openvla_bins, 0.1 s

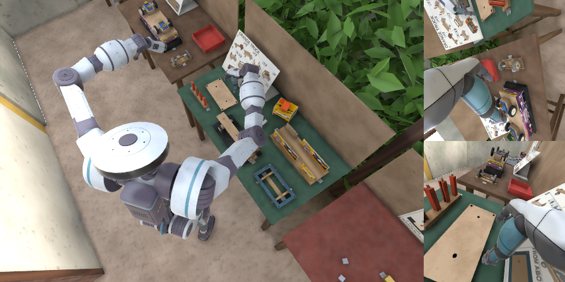R 124 -382 1828, -12 52 85, -49 -77 40, 71, tips 21 -4 153, 21 120 155, 9 54 93. L -361 -636 1762, -21 -54 82, -92 -16 -35, 71, tips 22 4 153, 21 -120 155, 9 -54 93. Base. Camera 1574, -9 -41 -91

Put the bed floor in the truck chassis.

128 128 128 128 128 128 152 128 128 128 128 128 128 128 128 128 146 139 130 116 130 135 152 128 128 128 128 128 128 128 128 128 128 128 128
